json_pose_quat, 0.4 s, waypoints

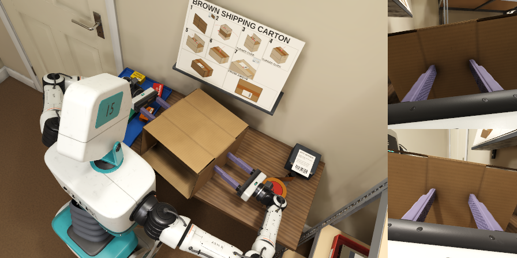R 418 -250 155, 5 100 0, 99 -5 -14, 80. L 433 61 143, -5 -100 0, -99 5 14, 80. Base. Camera -166 -428 1293, 46 27 -84, 62 -78 9
{"right": {"position": [0.418, -0.250, 0.155], "rotation": [0.522, -0.547, -0.448, -0.477], "gripper": 0.080}, "left": {"position": [0.433, 0.061, 0.143], "rotation": [0.546, 0.522, -0.477, 0.449], "gripper": 0.080}, "base": [0.000, 0.000, 0.000]}

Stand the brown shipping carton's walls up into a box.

{"right": {"position": [0.422, -0.244, 0.206], "rotation": [0.603, -0.627, -0.333, -0.363]}, "left": {"position": [0.432, 0.057, 0.196], "rotation": [0.626, 0.604, -0.363, 0.333]}}
